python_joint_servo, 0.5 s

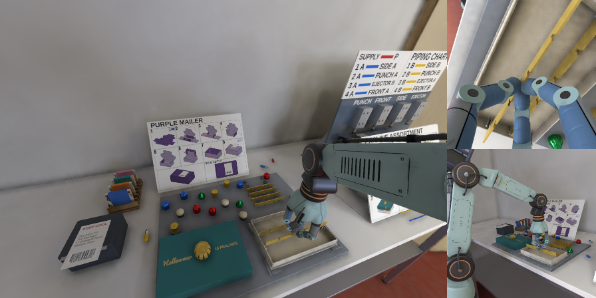R joints 2 -6 112 1 61 -19, 371 -8 920, -1 1 -100, 96 29 0, 0, tips 0 -9 146, 5 4 146, -5 4 146. Torso joints 96. Base. Camera 88 210 1367, 86 0 -51, 0 -100 0
arm.servo_j([0.032, -0.101, 1.957, 0.019, 1.072, -0.333])
arm.gripper.move(0.000)
arm.move_thumb(0.000, -0.009, 0.146)
arm.move_index(0.005, 0.004, 0.146)
arm.move_middle(-0.005, 0.004, 0.146)
torso.move(0.096)
base.move(0.000, 0.000, 0.000)

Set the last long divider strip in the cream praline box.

arm.servo_j([0.037, -0.078, 1.989, 0.029, 1.024, -0.345])
arm.gripper.move(0.010)
arm.move_thumb(0.000, 0.007, 0.137)
arm.move_index(-0.014, -0.008, 0.132)
arm.move_middle(0.013, -0.008, 0.132)
